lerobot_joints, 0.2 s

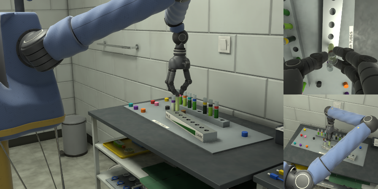R joints 122 39 -122 110 -72 21 -10, 720 -241 165, -4 1 -100, -97 22 4, 7, tips 0 -16 176, 15 14 178, -15 14 178. Torso joints 628. Camera -297 -1522 523, 52 83 -22, 84 -54 -3
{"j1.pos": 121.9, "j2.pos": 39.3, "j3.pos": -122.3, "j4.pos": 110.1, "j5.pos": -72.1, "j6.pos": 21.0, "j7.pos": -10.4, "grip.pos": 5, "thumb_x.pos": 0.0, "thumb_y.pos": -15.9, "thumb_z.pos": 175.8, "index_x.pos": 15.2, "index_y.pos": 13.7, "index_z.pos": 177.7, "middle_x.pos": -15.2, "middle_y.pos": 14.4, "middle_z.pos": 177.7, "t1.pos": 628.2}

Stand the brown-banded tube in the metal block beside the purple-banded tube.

{"j1.pos": 121.4, "j2.pos": 38.6, "j3.pos": -122.1, "j4.pos": 109.6, "j5.pos": -71.8, "j6.pos": 20.9, "j7.pos": -10.1, "grip.pos": 0, "thumb_x.pos": 0.0, "thumb_y.pos": -9.2, "thumb_z.pos": 172.9, "index_x.pos": 15.2, "index_y.pos": 8.4, "index_z.pos": 175.6, "middle_x.pos": -15.2, "middle_y.pos": 8.9, "middle_z.pos": 175.5, "t1.pos": 628.2}
